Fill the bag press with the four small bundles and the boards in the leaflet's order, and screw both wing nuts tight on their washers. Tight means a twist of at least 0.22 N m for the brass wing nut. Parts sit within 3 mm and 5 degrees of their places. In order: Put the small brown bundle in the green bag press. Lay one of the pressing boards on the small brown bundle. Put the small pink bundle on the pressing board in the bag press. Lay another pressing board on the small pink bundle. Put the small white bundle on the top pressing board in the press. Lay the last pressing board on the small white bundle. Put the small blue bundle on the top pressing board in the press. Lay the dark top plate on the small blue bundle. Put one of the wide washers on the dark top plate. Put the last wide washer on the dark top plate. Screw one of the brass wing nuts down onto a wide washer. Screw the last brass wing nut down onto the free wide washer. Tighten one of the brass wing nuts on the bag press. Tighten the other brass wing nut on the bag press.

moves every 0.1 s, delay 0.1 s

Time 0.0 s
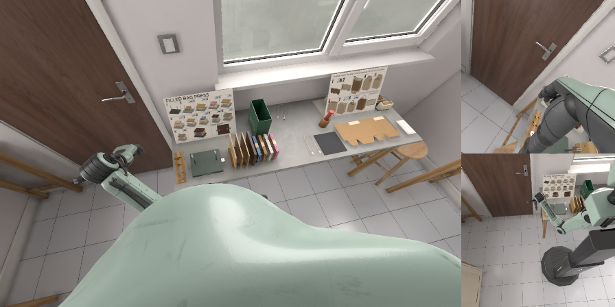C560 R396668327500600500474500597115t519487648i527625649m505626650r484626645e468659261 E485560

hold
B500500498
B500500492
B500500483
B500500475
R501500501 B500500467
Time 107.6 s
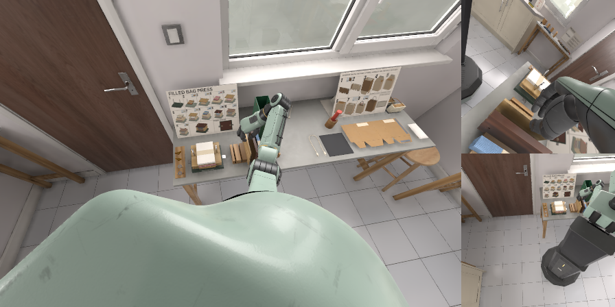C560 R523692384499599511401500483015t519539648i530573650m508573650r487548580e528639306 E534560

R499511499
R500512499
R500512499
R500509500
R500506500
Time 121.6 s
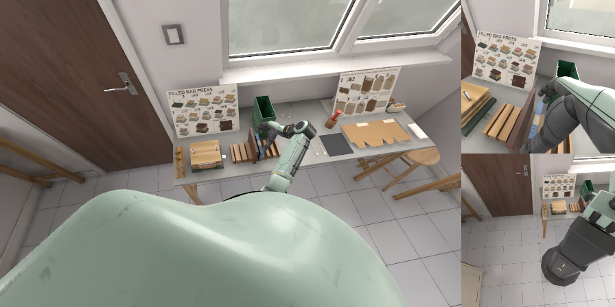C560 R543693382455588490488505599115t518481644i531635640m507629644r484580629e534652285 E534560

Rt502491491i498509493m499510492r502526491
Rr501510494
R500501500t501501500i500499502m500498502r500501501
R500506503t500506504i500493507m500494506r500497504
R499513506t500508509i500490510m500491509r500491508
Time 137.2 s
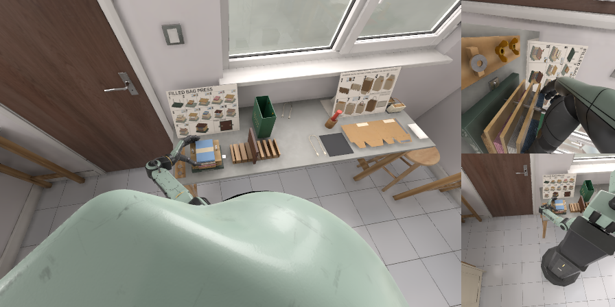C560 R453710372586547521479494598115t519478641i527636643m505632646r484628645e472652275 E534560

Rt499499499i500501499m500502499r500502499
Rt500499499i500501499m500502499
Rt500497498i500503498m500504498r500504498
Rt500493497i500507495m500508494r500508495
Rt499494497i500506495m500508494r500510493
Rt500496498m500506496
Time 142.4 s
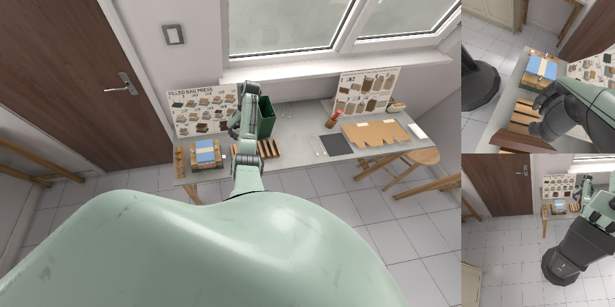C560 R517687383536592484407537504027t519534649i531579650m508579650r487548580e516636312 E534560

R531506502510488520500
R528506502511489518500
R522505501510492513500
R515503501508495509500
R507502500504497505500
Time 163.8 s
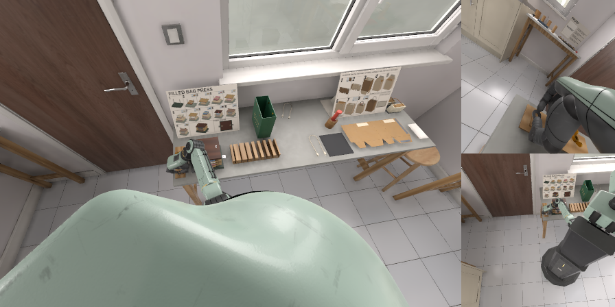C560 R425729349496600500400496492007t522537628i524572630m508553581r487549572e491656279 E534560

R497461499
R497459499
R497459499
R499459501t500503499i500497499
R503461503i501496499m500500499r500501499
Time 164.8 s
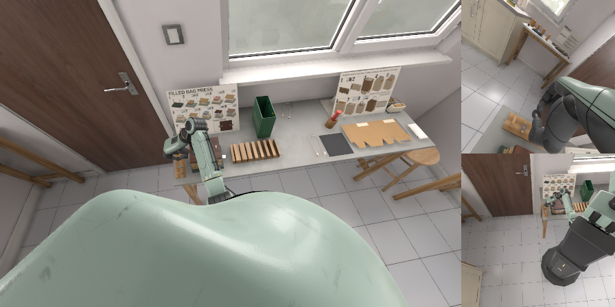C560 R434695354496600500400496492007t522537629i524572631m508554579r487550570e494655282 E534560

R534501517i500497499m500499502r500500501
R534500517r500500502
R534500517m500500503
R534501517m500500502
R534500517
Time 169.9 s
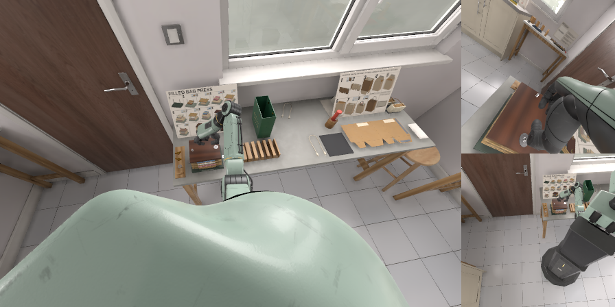C560 R466694374497600500400497492016t522532628i523581630m508552590r487548580e504649297 E534560

R440499481
R442500481
R443506482
R447517484
R462535488
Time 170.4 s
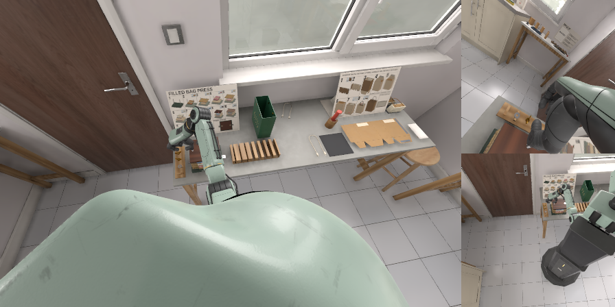C560 R434694364498600500400498491016t522532628i523581630m508552590r487548580e491651291 E534560

R478551493
R493557497
R502554500
R504541500
R503527500
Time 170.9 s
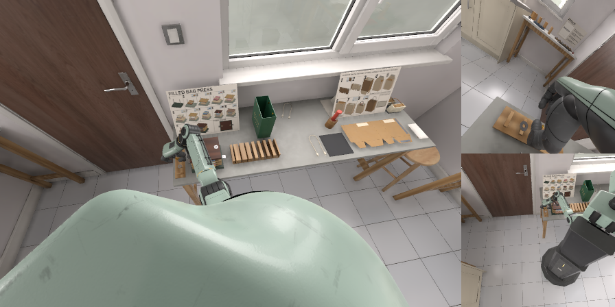C560 R423722360497600499400497491016t522532628i523581630m508552590r487548580e487650291 E534560

R503517501
R502512500
R501506500
R501502500
hold
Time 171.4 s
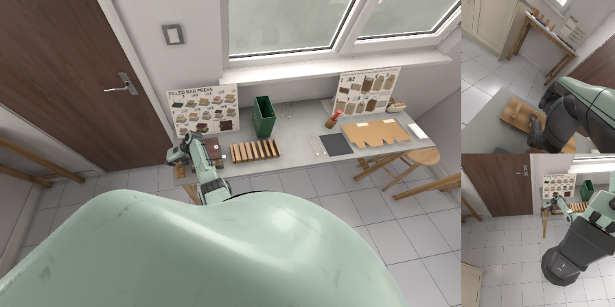C560 R423729360497600499400497491016t522532628i523581630m508552590r487548580e487649292 E534560

hold
hold
R500502500
R500505500
R501507500500501500500
R501508500
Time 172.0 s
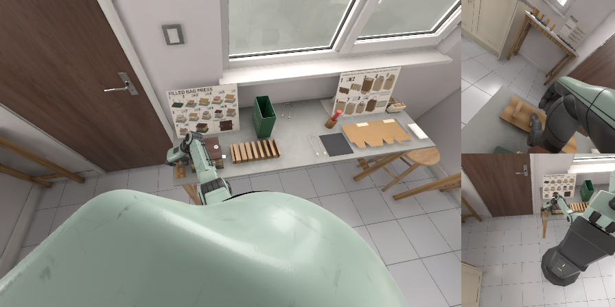C560 R423730360497600500400497491016t522532628i523581630m508552590r487548580e487649292 E534560

R500507500
R500505500
R500504500
R500503501
R500501501
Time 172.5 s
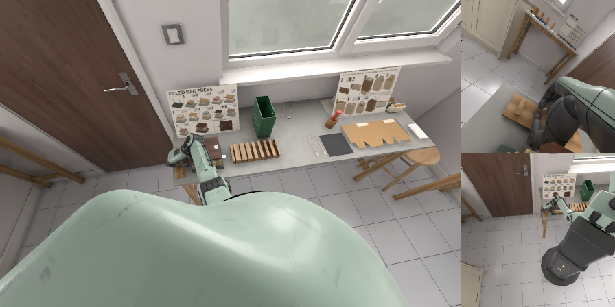C560 R424734360497600499400497492016t522532628i523581630m508552590r487548580e486648293 E534560

hold
hold
Rt500503501i500497501
Rt500504501i500496501
Ri501495500
Rt501503500i501495500
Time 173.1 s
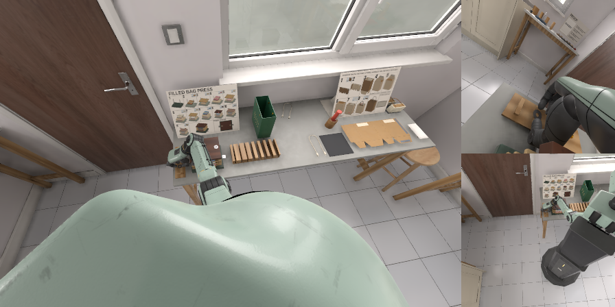C560 R424733360497600500400497492012t522534629i523578631m508552590r487548580e486648294 E534560

Ri501495500
Rt500503500i500495500
Rt500503500i500495500
Rt500499500i500499500
Rt501502498i501498498m500500498r500500498
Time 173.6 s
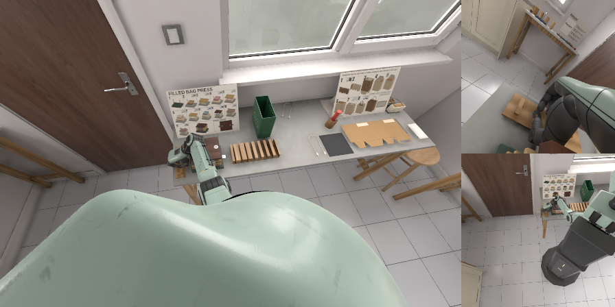C560 R424733361497600500400497492007t522536629i524572631m508552590r487548580e486648294 E534560

Rt501503498i501497498m500499496r500500496
Rt501504499
Ri500496499m500500496r500500496
Rm500500496r500500497
Rm500500496r500500497
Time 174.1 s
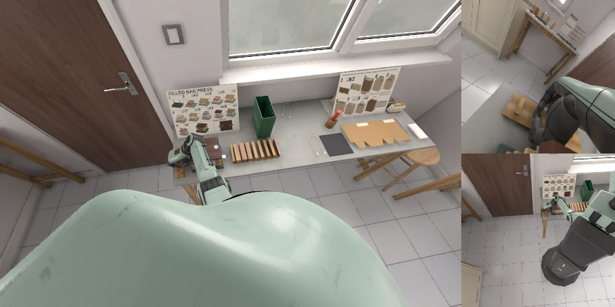C560 R424733360497600500400497492007t522536629i524572631m508552584r487549574e486648294 E534560

R500500499m500500496r500501497
R500499499
R500498500i501496498m500501497r500501497
R500495500r500501498
R500493500t500502499i500497499m500501500r500501500
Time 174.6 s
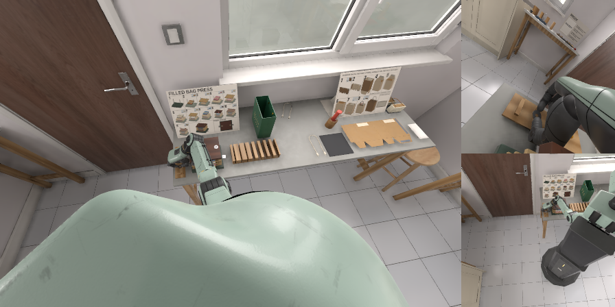C560 R424733360497600500400497492007t522536629i524572631m508553579r487550570e487648293 E534560

R500494500m500500502r500500502
Rm500500503
hold
R500500500
hold
R500494500
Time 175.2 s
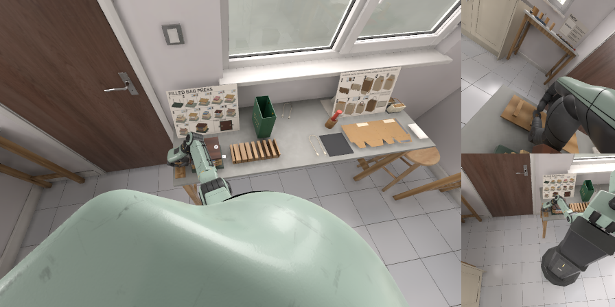C560 R424731360497600500400497492008t522536629i524572631m508553581r487550572e487649292 E534560

R499484500
R498473499
R497464499
R496459500
R496459499r500500501
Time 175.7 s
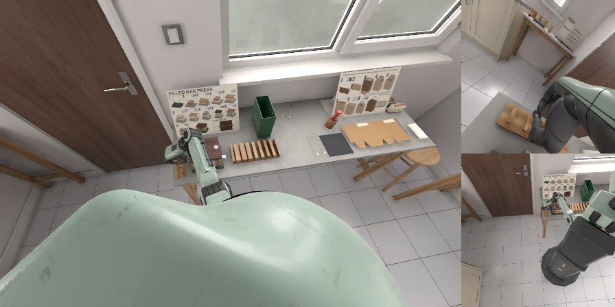C560 R423720360497600500400497492008t522536629i524572631m508553581r487550572e488651289 E534560

R497459499i501497498
R499459501t500504499i501495498m500500499r500500499
R508467505t501504498m500500498
R521480510m500500497r500501498
R531492514t500500501i500501502m499499509r500498508
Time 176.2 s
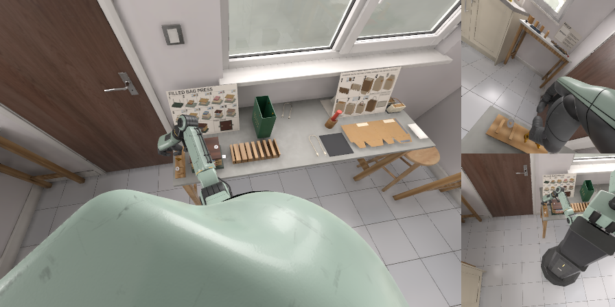C560 R423698361497600500400497492002t522539628i525568629m508553580r487550571e488651289 E534560

R534498516t500502502i500498502r500498509
R534501516t499504501i500496501
R534501516t499505500i500495500
R529504513t500505500
R519508509t500504500i500498500
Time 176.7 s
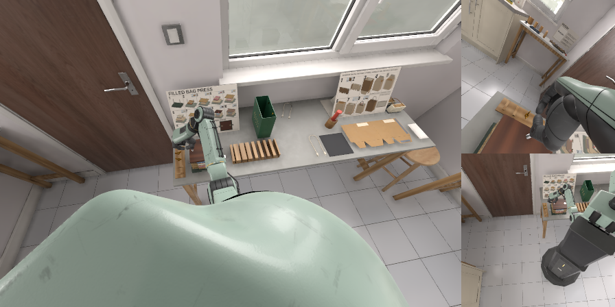C560 R441696369496600500400496492000t522544629i525565631m508552589r487548580e494649294 E534560

R509509505t500504500
R503507502t500504500
R500504500t501501499i501497498m500501500r500500499
Rt501503498i501495497m501500497r500500496
Rm501500496
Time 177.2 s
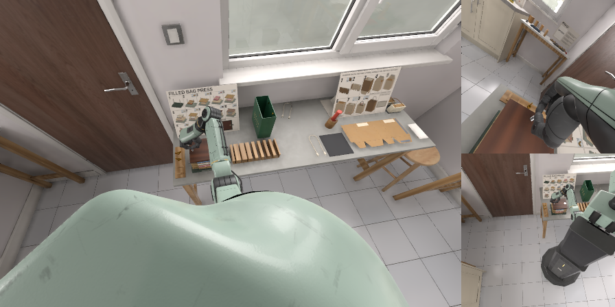C560 R446700372497600500400497492000t522548629i525564631m508552589r487548580e496649296 E534560

Rm500500496r500500496
Rm500500496r500500497
Rm500500496r500500497
Rm500500496r500500497
Rm500500496r500501497
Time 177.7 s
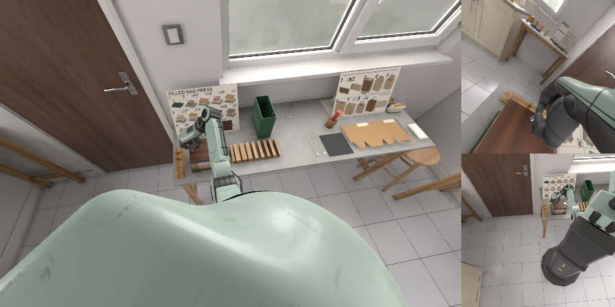C560 R446700372497600500400497492000t522548628i525563631m508552583r487548574e496649296 E534560

Rm500501497
Rm500501498r500501498
Rr500501498
Rr500502499
hold
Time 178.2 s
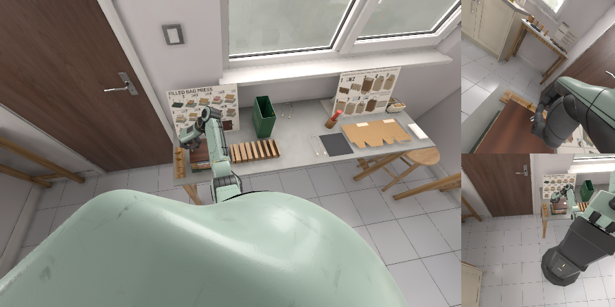C560 R446700372497600500400497492000t522548628i525563631m508553578r487550570e496649296 E534560

hold
hold
hold
R501483500
R501466500
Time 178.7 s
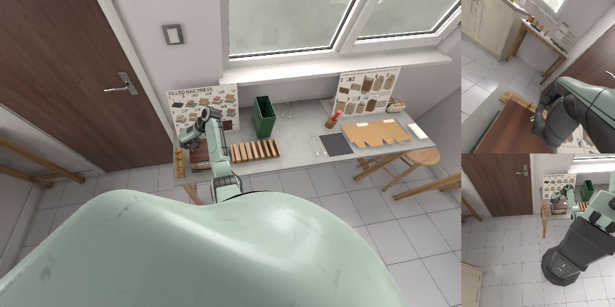C560 R446700372497600500400497492000t522548628i525563631m508553578r487551569e496649296 E534560

R500460500
R500463500
R500477500
hold
hold
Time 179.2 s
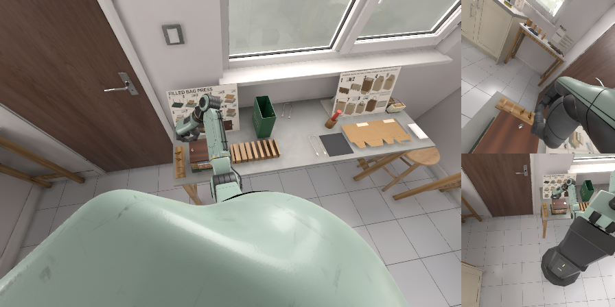C560 R447682372497600500400497492000t522548628i525563631m508553578r487551569e496647298 E534560

hold
B500500499
B498500495
B496500488
B493500478
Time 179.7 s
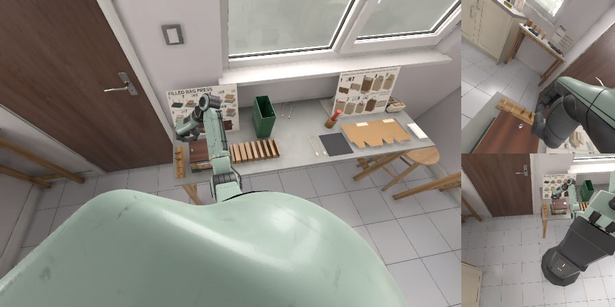C560 R446683372497600500400497492000t522548628i525563631m508553578r487551569e496647298 E534560

B489500470
R501499500 B486500462
B484501455
R501500500 B482501448
B481501444
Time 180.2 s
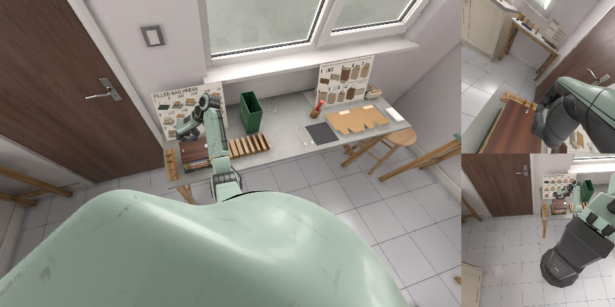C560 R447682372497600500400497492000t522548628i525563631m508553578r487551569e496647298 E534560

B479501441
B477501437
B477501435
B477502434
R501500500 B477502434
